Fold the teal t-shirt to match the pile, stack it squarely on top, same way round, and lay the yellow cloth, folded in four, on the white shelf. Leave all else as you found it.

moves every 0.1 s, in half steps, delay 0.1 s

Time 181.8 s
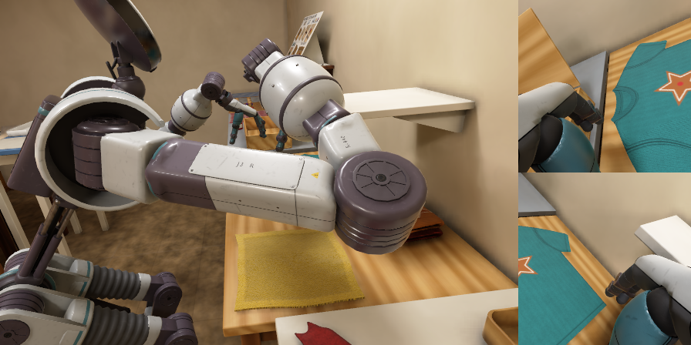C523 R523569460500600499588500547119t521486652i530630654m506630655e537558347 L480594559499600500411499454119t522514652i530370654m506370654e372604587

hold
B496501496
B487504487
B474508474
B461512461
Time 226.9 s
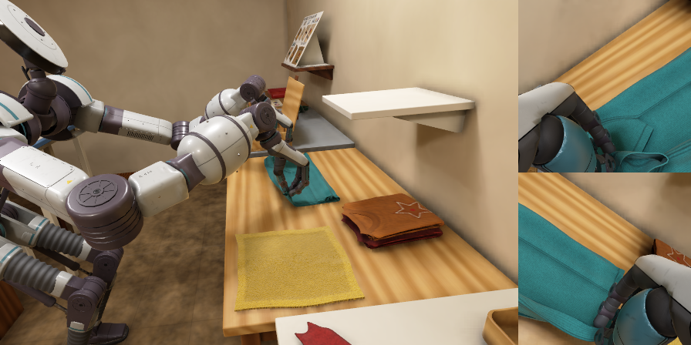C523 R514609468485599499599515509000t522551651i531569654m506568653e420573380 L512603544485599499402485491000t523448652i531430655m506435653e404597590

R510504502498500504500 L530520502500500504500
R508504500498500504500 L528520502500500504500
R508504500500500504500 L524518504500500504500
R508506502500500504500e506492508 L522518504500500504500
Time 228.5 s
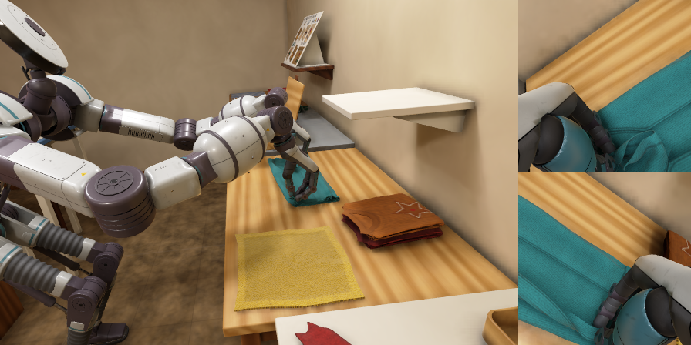C523 R519614469475597498597525509000t522551651i531569654m506568653e424572388 L526617546475597498404475491000t523448652i531430655m506435653e411592580

hold
hold
R502500500500500496500 L502500500500500498500
R504500500500500494500t502514495i499489496m500497499 L504498500500500494500t501485495i499514495m500502499
R504500500500500494500t500502499i499498498m500502500 L504498500502500492500t500498499i499505498m500496501
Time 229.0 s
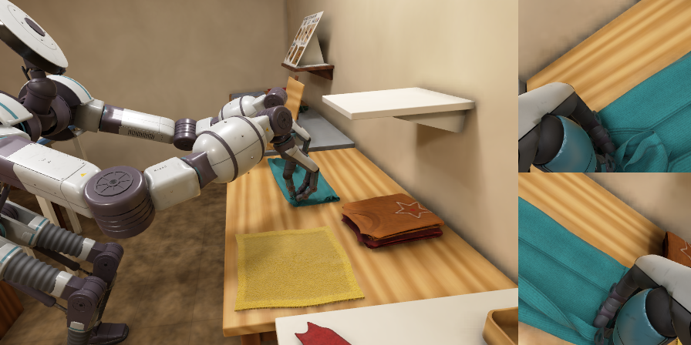C523 R520614469477597498597523509000t522551651i531569654m506568653e424572388 L526617546477597498403476491000t523448652i531430655m506435653e411592580

R504498500502500492500t500494502i499503500m500505501 L504498502502500492500t499505501i499501499m500495501
R504500500502500492500t500488502i499507501m500509501 L504500502500500494500t499511502i499496500m500491502
R504500500500500492500t500489502i500505501m500505501 L504500500500500494500t499508502i500498500m500496501
R504500502500500492500t500491501i500506501m500505501 L504500500500500492500t500508501i500495501m500495501
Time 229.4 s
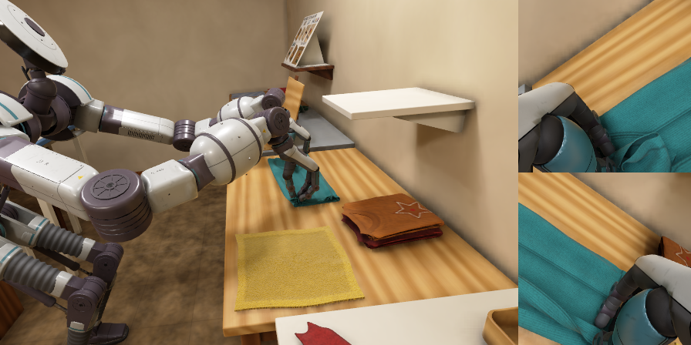C523 R521614469483598499598517509010t522544653i530573654m506574654e423573386 L528616546482598499402482491006t522455653i530428654m506428654e410594581

R504500500500500492500t500498500i500502500m500501500 L504500500500500492500t500502500i500499500m500499500
R504500500500500494500t500496500i500504500m500504500 L504500500500500492500t500504500i500496500m500496500
R504500500502500494500t500499500i500501500m500502500 L504498500502500492500t500500499i500499500m500499500
R504502500502500492500t500496500i500504500m500505500 L504500500502500492500t500503500i500496500m500496500
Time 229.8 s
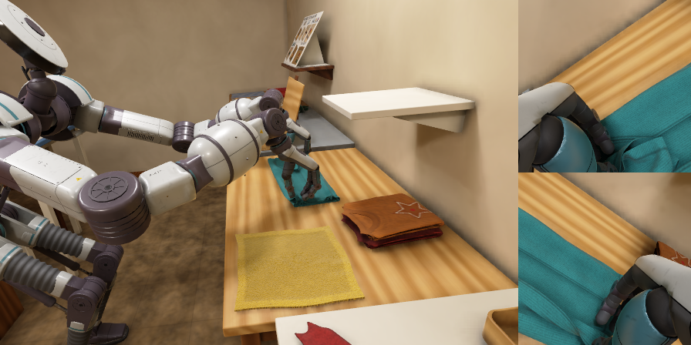C523 R522613469488599499599512509020t521538653i530578654m506578654e422574385 L529616546488599499401488491014t521460653i530425655m506425655e409596582

R504502500500500492500t500494500i500507500m500507500 L504500500500500492500t500506500i500494500m500494500
R506500500500500492500t500492500i500508500m500508500 L504500500500500494500t500509500i500491500m500491500
R506498500500500492500 L506498502500500494500t500511500i500489500m500489500
R506500502 L508500502500500494500
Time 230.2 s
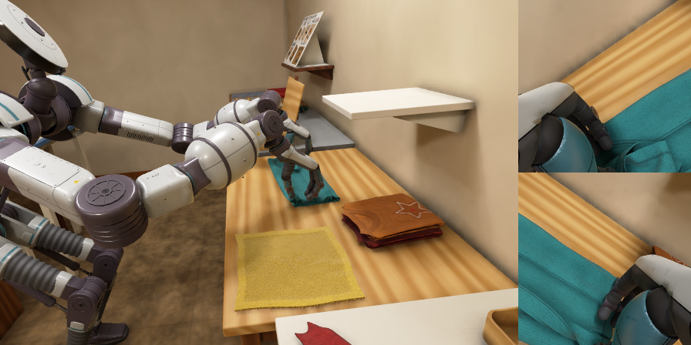C523 R523614469494600499599506509034t521531653i530585654m506586654e421575383 L530616546493600500401493491028t521466653i530417655m506417655e407598583

R508500502500500498500 L510500502
R510500502500500498500 L512500502
R512500500 L514500500500500498500
R512500500500500498500 L516500500
